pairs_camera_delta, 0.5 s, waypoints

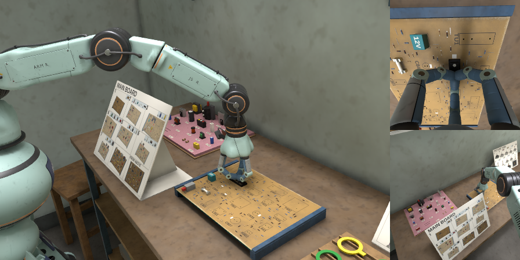R 129 145 1096, 8 91 41, 100 -9 1, 0, tips 0 -8 133, 6 3 134, -6 3 133. Base. Camera 626, -9 -91 -40

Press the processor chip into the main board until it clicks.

position x=+1 y=+11 z=+5 rotation rx=-0.4 ry=+0.2 rz=-0.6 thumb thumb_x=+0 thumb_y=+4 thumb_z=-2 index index_x=-5 index_y=-2 index_z=-3 middle middle_x=+5 middle_y=-2 middle_z=-3 | base forward=+0 left=+0 turn_left=+0.0
